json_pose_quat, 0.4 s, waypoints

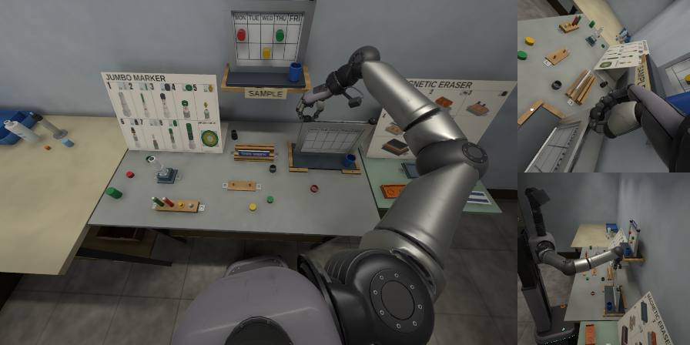R 535 -272 1006, -1 -2 -100, 40 92 -2, 19, tips 12 23 104, 20 55 105, 5 54 105, -8 34 52. Base. Head -12 59. Camera 117 -16 1412, 50 -10 -86, -20 -98 0
{"arm": {"position": [0.535, -0.272, 1.006], "rotation": [0.002, -0.202, -0.979, 0.009], "gripper": 0.019, "thumb": [0.012, 0.023, 0.104], "index": [0.020, 0.055, 0.105], "middle": [0.005, 0.054, 0.105], "ring": [-0.008, 0.034, 0.052]}, "base": [0.000, 0.000, 0.000], "head": [-0.206, 1.028]}

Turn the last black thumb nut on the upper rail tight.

{"arm": {"position": [0.535, -0.271, 1.006], "rotation": [0.002, -0.651, -0.759, -0.001], "gripper": 0.004, "thumb": [0.015, 0.036, 0.101], "index": [0.019, 0.047, 0.103], "middle": [0.005, 0.047, 0.102], "ring": [-0.008, 0.034, 0.048]}, "base": [0.000, 0.000, -0.001]}
